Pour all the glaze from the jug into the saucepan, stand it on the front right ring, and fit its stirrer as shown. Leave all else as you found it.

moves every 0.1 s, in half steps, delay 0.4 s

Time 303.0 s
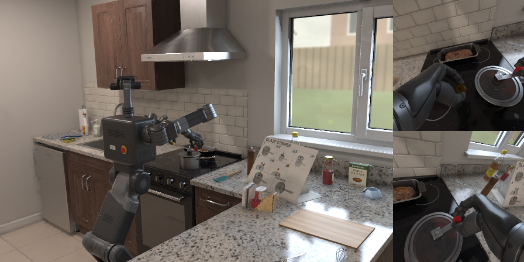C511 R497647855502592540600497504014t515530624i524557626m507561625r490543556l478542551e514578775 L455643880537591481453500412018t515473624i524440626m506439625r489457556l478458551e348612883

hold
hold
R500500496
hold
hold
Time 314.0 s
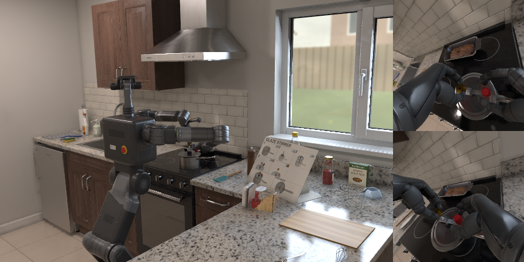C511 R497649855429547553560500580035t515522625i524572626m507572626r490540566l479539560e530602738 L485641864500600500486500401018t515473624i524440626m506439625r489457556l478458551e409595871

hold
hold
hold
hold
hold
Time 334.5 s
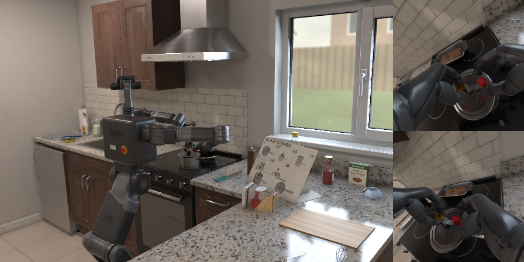C511 R496649855429547553560500580035t515522625i524572626m507572625r490540566l479539560e530602738 L483646864500600500458500409020t515472625i524436627m507436626r490460566l479461559e401593876

L494498500500594500500t501485496r500500497l501500497e428504528
L494496500498602498500r500500497l501499498
L496498500498600498500r500500497l501499498e443500517
Rt500501499 L498498500500594498500r500500497l500500498
L498496500500588498500
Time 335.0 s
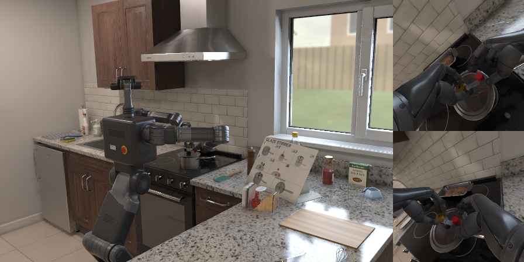C511 R497649855429547553560500580035t515522625i524572626m507571625r490540566l479539560e530602738 L483646864499600501428500431018t515470624i524437626m506438625r490460563l479461557e395593879

L500496500498584500500r500499497l500500498
L500496500498584500500
Rt499500500 L498498498500586500500e532528492
L498498498500592498500m500505498r499499499l500499499
L498496498500602500500
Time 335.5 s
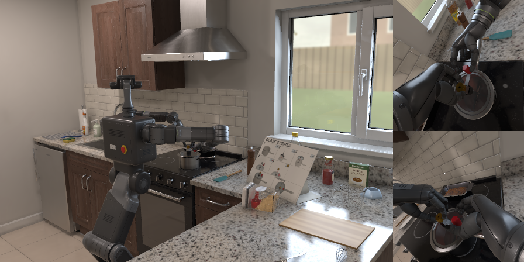C511 R496649855429547553560500580035t515522624i524572626m507572625r490540566l479539560e530602738 L483646864500600501400500507018t515470624i524437626m506438625r491460559l479460553e383595883

L498498498500608500500
Rt500501500 L498498498500612500500t500485495r500499499l500499499e605496450
L498496498500604500500
L498496498500592500500
L496496496500564500500
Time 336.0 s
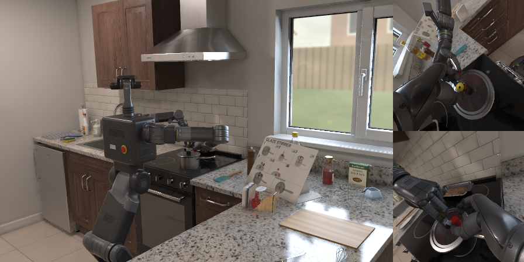C511 R496649855429547553560500580035t515522624i524572626m507572625r490540566l479539560e530602738 L483646864499600500437499578018t515470624i524437626m506438625r490458557l479459552e392603880

L496496498502532500500
hold
hold
hold
hold
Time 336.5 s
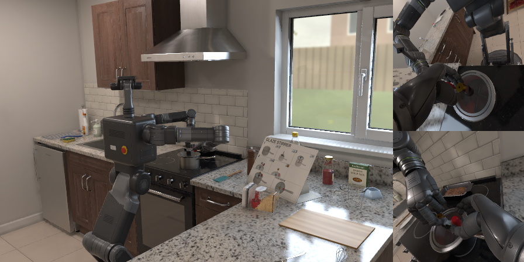C511 R497649855429547553560500580035t515522624i524572626m507571625r490540566l479539560e530602738 L483646864500600499508501600018t515470624i524437626m506438625r490458556l478458551e416601866

hold
hold
Rt500501501
Lt501488497i498508498m500505499r500499500
Lt500495499i499503499m500502499
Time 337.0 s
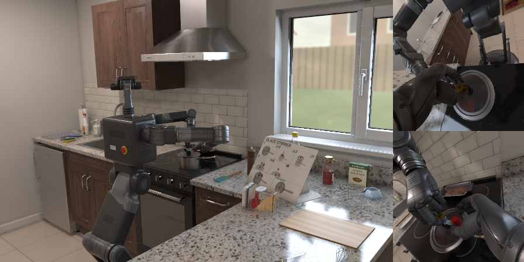C511 R496649855429547553560500580035t515522624i524572626m507572625r490540566l479539560e530602738 L483646864500600500509500600018t514470624i524437626m506437625r490458556l478458551e417601865

L496498500500498500500t500501500i500499500m500500499r500501500
L496498500500482500500t500501500m500499500r500501500
Rt500500499 L496498500500458500500t500501500i500498500m500498500
L494498502500430498500t500501500i500498500m500497500e423506556
L494498502500406498500t500502500i500497500m500497500
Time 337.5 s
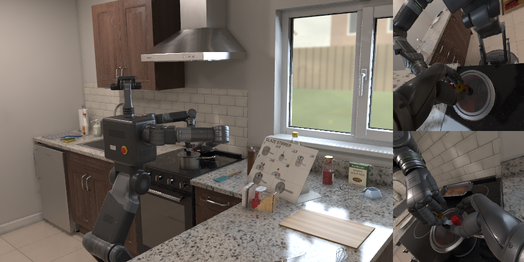C511 R496649855429547553560500580035t515522625i524572626m507572625r490540566l479539560e530602738 L483646864500600500509500600019t514471624i524437626m506437625r490457556l478458551e417601865

L494498502500392498500
L496498498500390498500t500501500
L498496498500398498500i500498500r500501502l500501502e422476530
L500496498498406498500t501500500r500500503l500502504e439452521
L500498498498412498500i500499499m500499500r500501503l500501503
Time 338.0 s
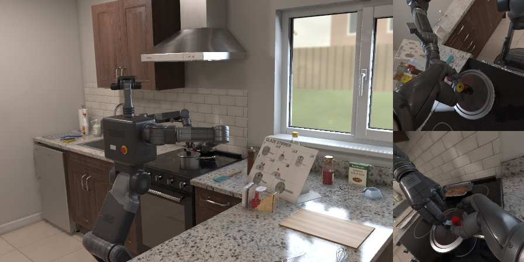C511 R496649855429547553560500580035t515522624i524572626m507572625r490540566l479539560e530602738 L483646864499600501455499589025t514474624i524433626m506433625r490458556l478458551e402602875

L498500498500416498500r500501506l501501505
L498496498500418498500i499501499e490464499
L496496498500418500500r500500504l501501504e502502500
L498498498500412500500r500500502l500500502e522530497
L500498500500404500500r500500502
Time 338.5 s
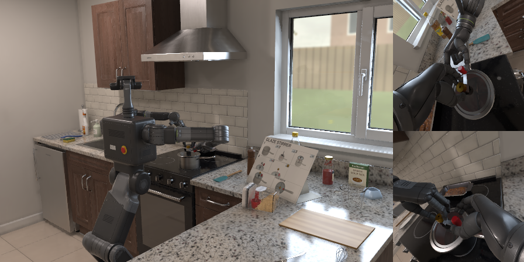C511 R496649855429547553560500580035t515522624i524572626m507571625r490540566l479539560e530602738 L483646864499600500403499524027t515474624i524431626m506433625r490459560l478460554e384595882

L500500500500396500500l500500501
L500496498500396500500
L498498498502406500500e574490470
L498498498502428500500
L496498500502460500500
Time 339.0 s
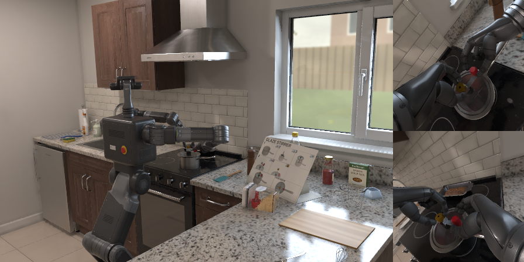C511 R496649855429547553560500580035t515522624i524572626m507572625r490540566l479539560e530602738 L483646864500600500414500449027t515474624i523432625m506432625r490460565l479460559e386594882

hold
hold
hold
hold
hold
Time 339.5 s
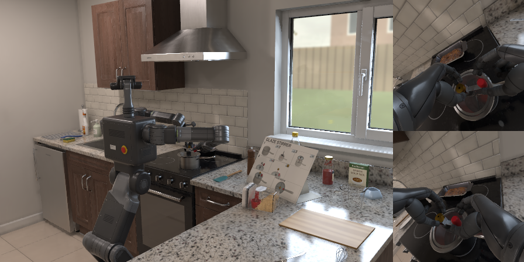C511 R497649855429547553560500580035t515522624i524572626m507572625r490540566l479539560e530602738 L483646864501600501459501409027t515474624i523432625m506432625r490460566l479461559e401593876

hold
hold
hold
hold
hold
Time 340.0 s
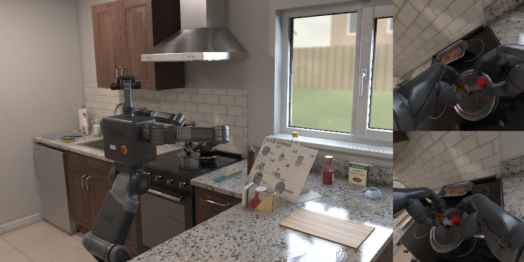C511 R496649855429547553560500580035t515522624i524572626m507571625r490540566l479539560e530602738 L483646864500600501459501409027t515474624i523432625m506432625r490460566l479461559e401593876

hold
hold
hold
hold
hold
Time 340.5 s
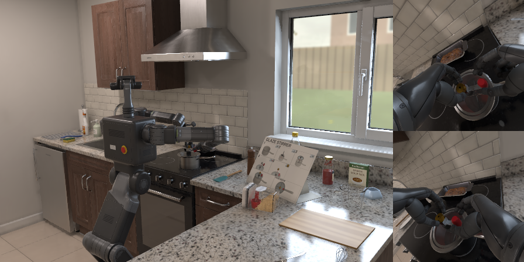C511 R496649855429547553560500580035t515522624i524572626m507572625r490540566l479539560e530602738 L483646864500600501459501409027t515474624i523432625m506432625r490460566l479461559e401593876

hold
hold
hold
hold
hold
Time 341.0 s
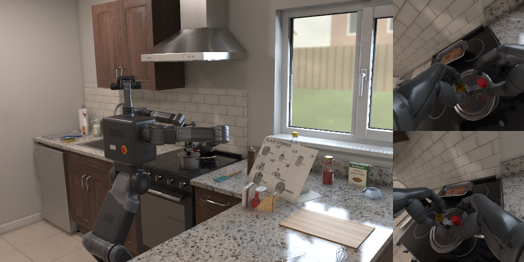C511 R496649855429547553560500580035t515522624i524572626m507572625r490540566l479539560e530602738 L483646864500600501459501409027t515474624i523432625m506432625r490460566l479461559e401593876

hold
hold
hold
hold
L496498498t500498500m501501500
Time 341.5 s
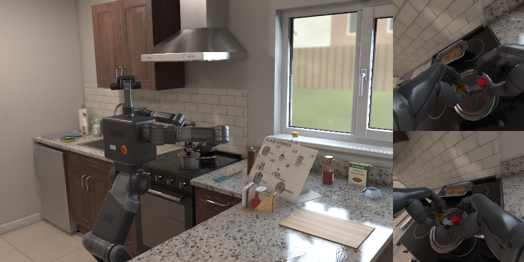C511 R496649855429547553560500580035t515522624i524572626m507572625r490540566l479539560e530602738 L483646864500600501459501409027t515474624i523432625m506432625r490460566l479461559e401593876

L494498498500502500500t500495500i500503500m501505500
L494498498500504500500
L496498500500508500500t500495500i500503500m500505500
L498498500500520500500t500499500i500499501m500501500
L498498500500538500500t500494498i500502499m499503498r500500499l500500499
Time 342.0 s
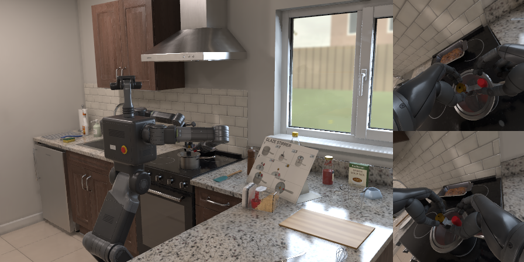C511 R496649855429547553560500580035t515522624i524572626m507572625r490540566l479539560e530602738 L483646864500600501458501409026t515473624i523432625m506433625r490460566l479461559e401593876

L496498500498568500500t501489497i500504499m499505498r500500497l500500497
L496498500498594500500t501486495i499506498m500507497l501500497e426502528
L494498500500604500500t500487496r500500497
Re500500502 L496496498500602500500i499507498r500500497l501499498e445502517
L498496498498594498500t499488497m500507498l500500498
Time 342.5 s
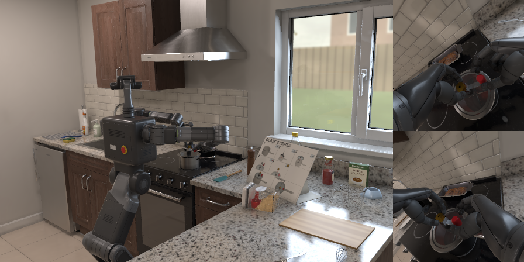C511 R496649855429547553560500580035t515522624i524572626m507572625r490540566l479539560e530602738 L483646864500600501441500419020t516470624i524434625m506436625r490460565l479461559e398593877

L500496500498588498500r500500497l500500498
L498498500498584500500r500500497l500500498
L498498498500584500500
L498498498500586498500i499506499r500499498l500499498e526520493
L498498498500592500500
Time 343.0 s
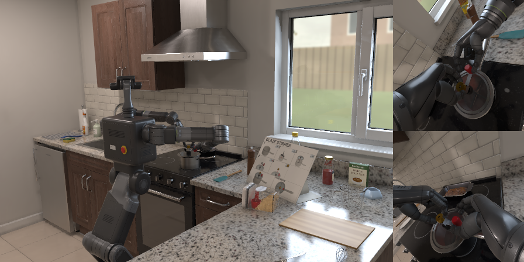C511 R496649855429547553560500580035t515522624i524572626m507572625r490540566l479539560e530602738 L483646864500600500400500492018t516469624i524435625m507437625r490460561l479460555e383594882

L496498498500602500500
L496498496500610500500t499488496r499499499l500499499
L496498498500614500500e609506450
L498498496500606500500
L496496498500590500500r500499499
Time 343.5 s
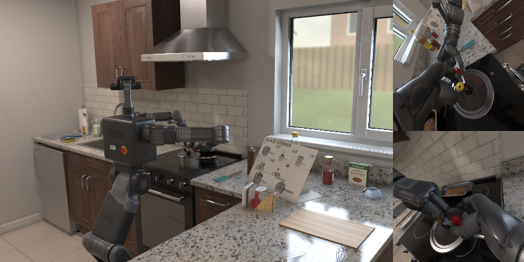C511 R496649855429547553560500580035t515522624i524572626m507572625r490540566l479539560e530602738 L483646864499600501423499564018t516469624i524435625m507436625r491459557l479459552e388600881

L494496498500564500500
L494498498502534502500
L494498500
hold
hold
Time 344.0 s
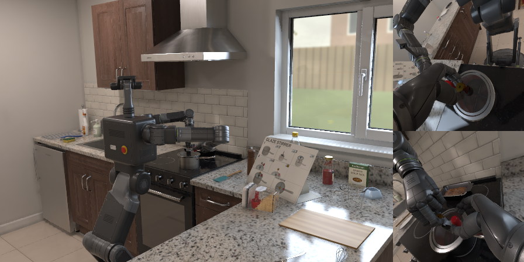C511 R497649855429547553560500580035t515522624i524572626m507571625r490540566l479539560e530602738 L483646864501600499501501600018t515469624i524436625m507437625r490458556l478458551e411602869

hold
hold
Rt501501500
hold
Lt501488497i499504499m500506498r500499500
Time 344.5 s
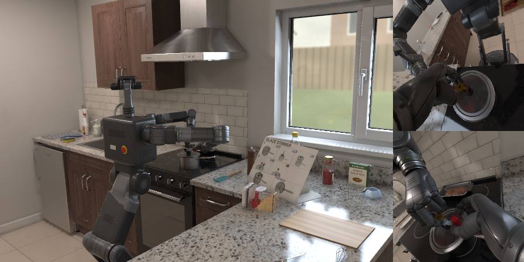C511 R496649855429547553560500580035t515522624i524572626m507571625r490540566l479539560e530602738 L483646863500600499510501600018t514470624i524436625m507437625r490458556l478458551e417601866

L496498502502498500500t500495499i500501500m500502499
Rt500501501 L496498502502496498500t500501500i500499500m500499500r500501500
L496498502502480498500t500501500i500499500r500501500e477496519
L496498500502458500500t500502500i500498500m500498500
Rt500500499 L496498502500428500500t500502500i500498500m500498500
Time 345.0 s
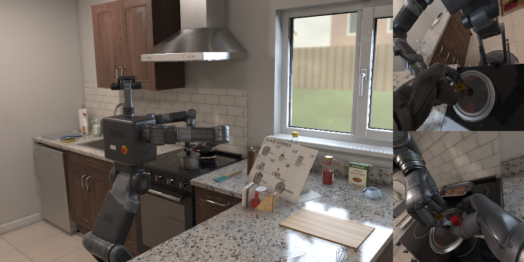C511 R496649855429547553560500580035t515522624i524572626m507572625r490540566l479539560e530602738 L483646863500600499510501600018t515470624i523436625m507437625r490457556l478458551e417601865

L496498502500406500500i500498500m500498500
L494498502500394498500i500499500e395504554
L496496500500390498500m500498500r500501502l500501502
L496496498500396498500r500501506l500501503e414470531
L498498498500404498500e437456521
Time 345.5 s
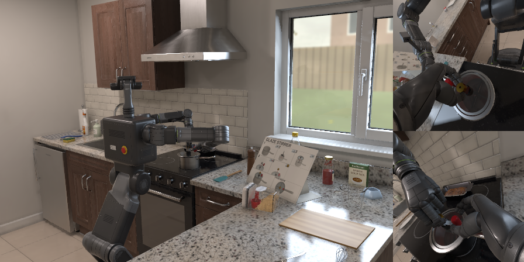C511 R496649855429547553560500580034t516523625i524572626m507572625r490540566l479539560e530602738 L483646864499600501473499596025t514473624i524433625m507434626r490458556l478458551e408602872

L498496498500412496500l501501505
L500496498500418496500r500500502e476446503
L498498498500420498500t501501500r500500502l501501504e490462499
L498498498500418500500r500500502l500500502e506498498
L498500498498408500500r500500502e522528497
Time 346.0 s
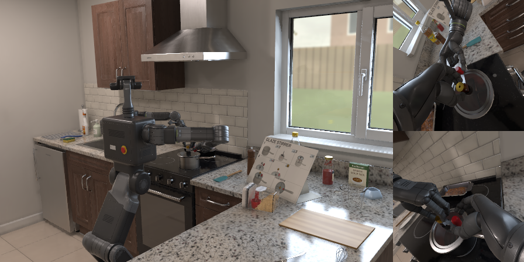C511 R496649855429547553560500580035t515522624i524572626m507572625r490540566l479539560e530602738 L482646864499600501408499538026t514473624i524432625m507432626r490459562l478460554e385597882

L500498498500402498500r500500502l500500501
L500496500500396498500
L500496498500398500500
L498498498500408500500
L498498498502428502500
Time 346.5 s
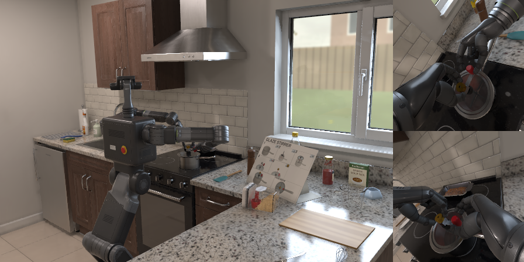C511 R496649855429547553560500580035t515522624i524572626m507571625r490540566l479539560e530602738 L482646864500600500407500464027t515474624i524432625m507432626r490459565l479460559e384593882

L496498500502460502500e537494482
L496498500500486502500
hold
hold
hold
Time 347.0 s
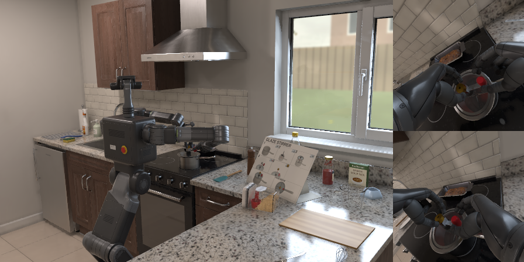C511 R496649855429547553560500580035t515522624i524572626m507571625r490540566l479539560e530602738 L483646863500600500457500410027t515474624i524432625m507432626r490459566l479461560e399593877

hold
hold
hold
hold
hold
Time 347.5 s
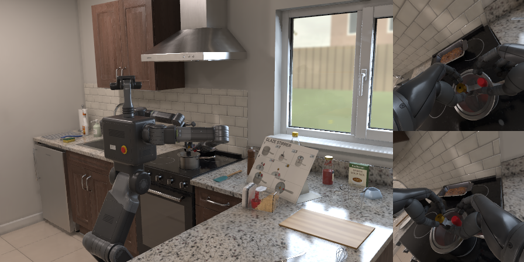C511 R496649855429547553560500580035t515522624i524572626m507572625r490540566l479539560e530602738 L483646864500600500459500409027t515474624i524432625m507432626r490459566l479461560e401592876

hold
hold
hold
hold
hold
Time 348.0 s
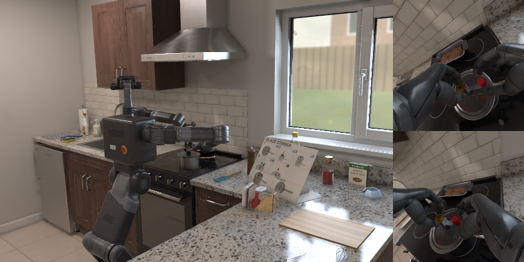C511 R496649855429547553560500580035t515522624i524572626m507572625r490540566l479539560e530602738 L483646864500600500459500409027t515474624i524432625m507432626r490459566l479461560e401592876

hold
hold
hold
hold
hold
